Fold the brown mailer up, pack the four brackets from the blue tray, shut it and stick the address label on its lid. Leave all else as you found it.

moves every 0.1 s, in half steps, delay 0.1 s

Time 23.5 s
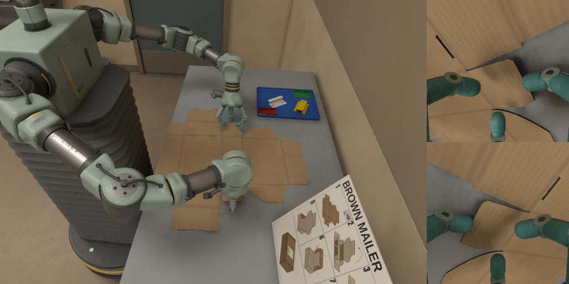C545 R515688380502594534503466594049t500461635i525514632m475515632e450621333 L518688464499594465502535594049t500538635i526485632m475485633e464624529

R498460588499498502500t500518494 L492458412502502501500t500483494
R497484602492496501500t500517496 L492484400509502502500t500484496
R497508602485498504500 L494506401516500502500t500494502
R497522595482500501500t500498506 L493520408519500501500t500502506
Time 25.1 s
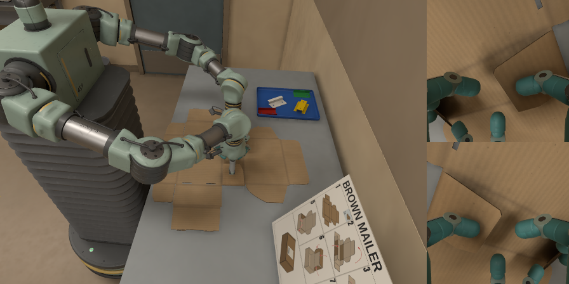C545 R516684408501598520502480598043t500470633i525514632m475515632e460616351 L517683436500598480503520598044t500530633i526485632m474485633e474618505

R490432446494500501500 L491432556507500500500
R460458436493500500500 L463460567507500500500
R421482425492500501500 L425482579507500500500
R373496416492500501500 L378498589507500500500
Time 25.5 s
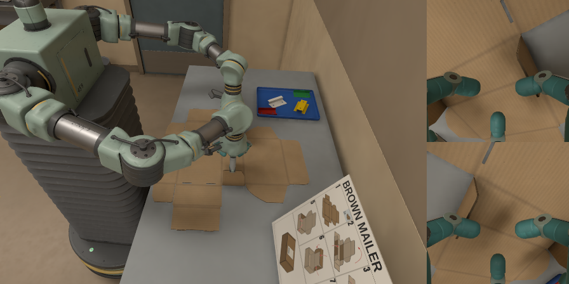C545 R513673399501599517502483599043t500470632i525514632m475515632e457610341 L514673445500599483503517598043t500530633i526485632m474485633e473613516

R337506415 L341504591
R319512422 L322512587
R315520431 L320520579
R327530442e401516402 L330530569e432522592
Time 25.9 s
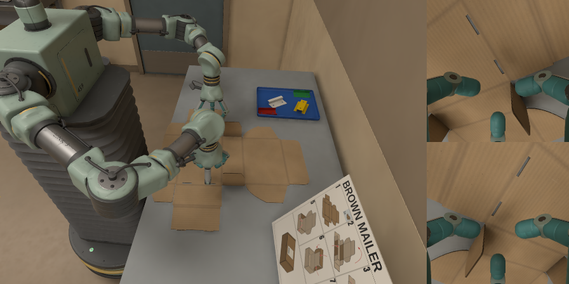C545 R488675386501599514502486599043t500470632i525514632m475515632e442612320 L490674460501599485503515599043t500530633i526485632m474485633e463615536

R344538449 L346540558
R369552458 L370550548
R395556467 L397556539
R434544479 L437544525
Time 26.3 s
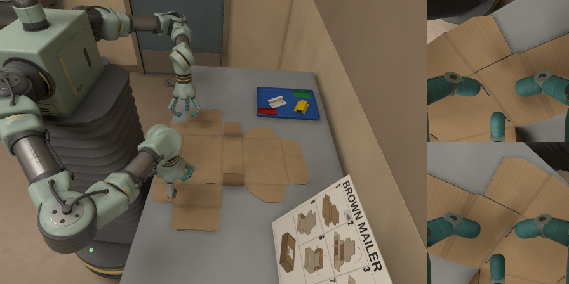C545 R464681378501599514502486599043t500470632i525514632m475515632e427615308 L466681470500599486503514599043t500530633i526485632m474485633e453620548

R466524490
L489508504
hold
hold
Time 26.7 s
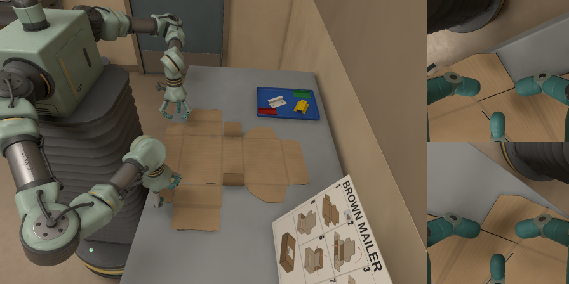C545 R458686376501599514502486599043t500470632i525514632m475515632e424617306 L461686472500599486503514599043t500530633i526485632m474485633e450622550

hold
hold
hold
L497496500
R498496499
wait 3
